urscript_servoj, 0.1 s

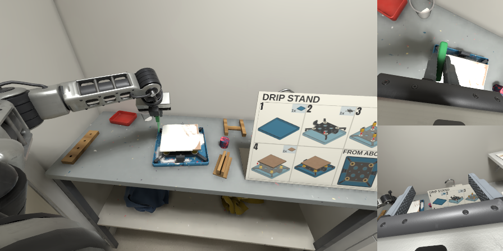R joints 102 61 -37 123 -97 76 39, 397 -179 585, 86 48 -19, 49 -87 0, 110. L joints 60 72 -64 103 -129 78 70, 498 444 140, 42 33 -85, 62 -79 0, 13. Torso joints 465. Base. Head 33 38. Camera 112 47 501, 66 43 -61, 55 -84 0
servoj([1.7760, 1.0581, -0.6398, 2.1531, -1.6973, 1.3325, 0.6862]) # right
rq_move(0) # right
servoj([1.0508, 1.2506, -1.1116, 1.7961, -2.2546, 1.3622, 1.2274]) # left
rq_move(224) # left
set_torso([0.465])
set_base([0.000, 0.000, 0.0000])
set_head([0.5773, 0.6613])

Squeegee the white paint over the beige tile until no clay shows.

servoj([1.0250, 1.2551, -1.1192, 1.8796, -2.2889, 1.4150, 1.3479]) # left
rq_move(255) # left
set_base([0.000, 0.000, -0.0001])
set_head([0.5752, 0.6588])
